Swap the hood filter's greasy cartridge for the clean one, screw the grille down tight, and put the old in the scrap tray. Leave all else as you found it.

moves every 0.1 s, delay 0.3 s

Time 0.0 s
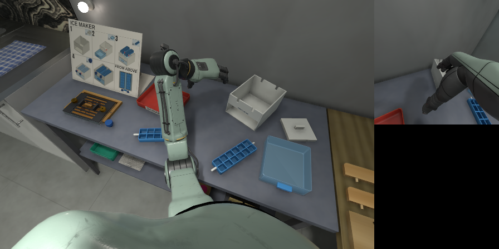C552 R519617399512590541594476524115t519487648i527625649m505626650r484626645e495639308 E534553

hold
R500498500
R500495500e500495500
R500489500e500489499
R500484500e500484499
R500480500e500481500
R500476500e500478502
R500475500e500477502
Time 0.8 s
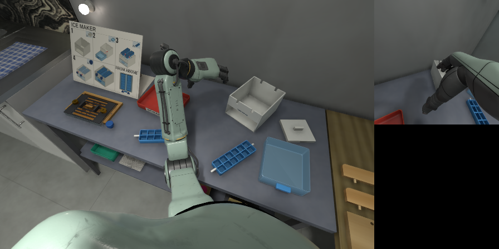C552 R519617399512590541594476524115t519487648i527625649m505626650r484626645e495640309 E534553

R500477500e500478501
R500479499e500479500
R500479499e500480500
R500479500e500480500
R500481500e500480500
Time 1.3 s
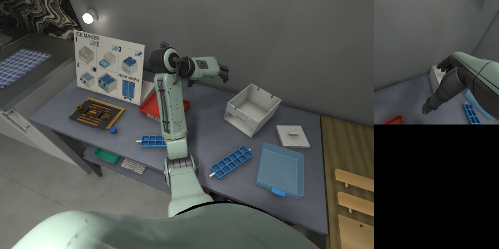C552 R519616399512590541594476524115t519487648i527625649m505626650r484626645e495638309 E534553

R500481500e500480500
R500481500e500481499
R500480500e500480500
R500480500e500480500
R500480500e500480500
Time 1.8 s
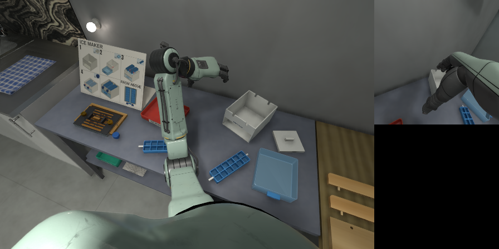C552 R519616399512590541594476524115t519487648i527625649m505626650r484626645e495639309 E534553

R500480500e500480500
R501480500e500480500
R501480500e500480500
R500480500e500480500
R500480500e500480499
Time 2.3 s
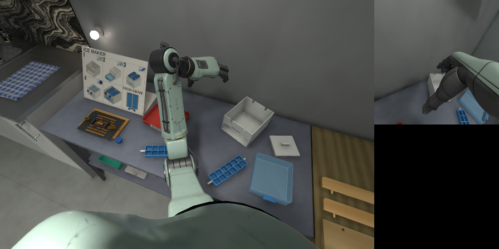C552 R519616399512590541594476524115t519487648i527625649m505626650r484626645e495639309 E534553

R500481500e500480499
R500483499e500482498
R500487500e500485497
R500493500e500491498
hold
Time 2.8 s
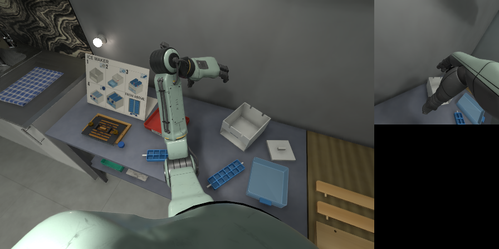C552 R519616399512590541594476524115t519487648i527625649m505626650r484626645e495639309 E534553

hold
hold
hold
hold
B498500504
B493500514
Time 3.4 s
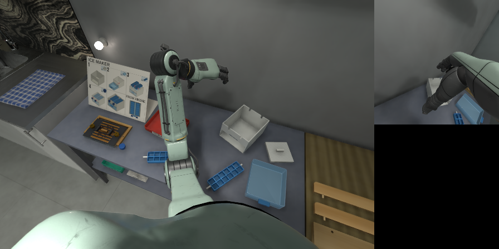C552 R519617399512590541594476524115t519487648i527625649m505626650r484626645e495639308 E534553

B488500526
R497498498 B483499536
R496498498 B478499544
B475499551
B473499556
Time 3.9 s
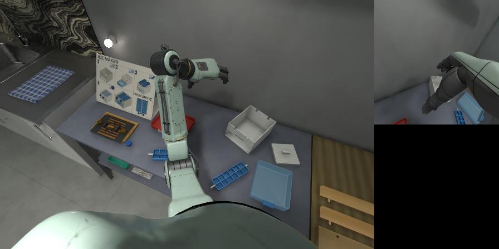C552 R519617399512590541594477524115t519487648i527625649m505626650r484626645e496639309 E534553

B471498560
R500500500 B470498561
B471498559
B473499555
B475499550
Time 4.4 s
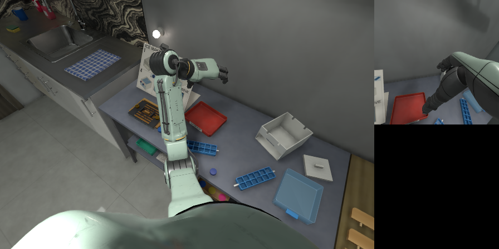C552 R518617399512590541594476524115t519487648i527625649m505626650r484626645e498639310 E534553

B479499544
B483499535
R501500500 B488499524
R502500500 B493500513
R504500501 B500500506
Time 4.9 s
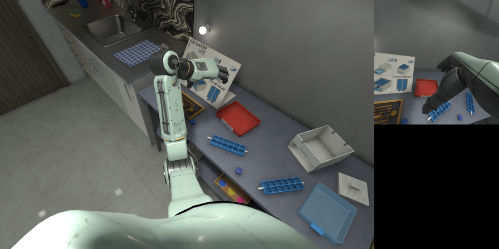C552 R518617399513590541594476524115t519487648i527625649m505626650r484626645e495639309 E534553

B508500510
B516500521
R499501502 B524500533
B532501542
R499501502 B538502551
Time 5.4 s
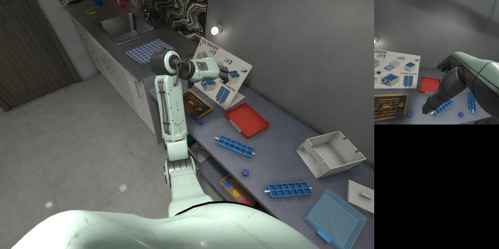C552 R519617399513590541594476524115t519487648i527625649m505626650r484626645e495639309 E534553

R500501502 B543502556
B546502558
B547502560
R499500500 B546503561
B544502559
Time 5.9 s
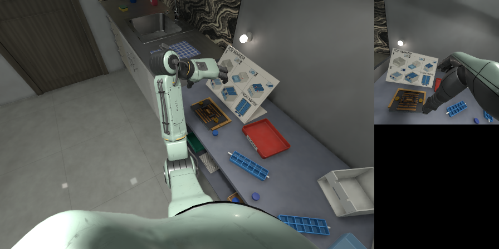C552 R519617399512590541594476524115t519487648i527625649m505626650r484626645e495639307 E534553

B540502551
B535502545
B529501537
R500499498 B521501526
B512501516
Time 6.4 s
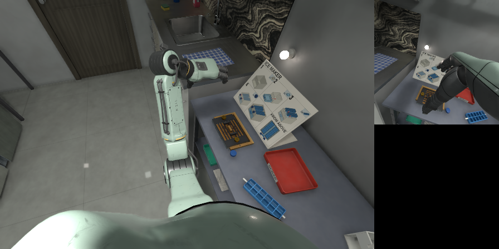C552 R518617399512590541594476524115t519487648i527625649m505626650r484626645e495639306 E534553

R501499498
hold
hold
hold
hold
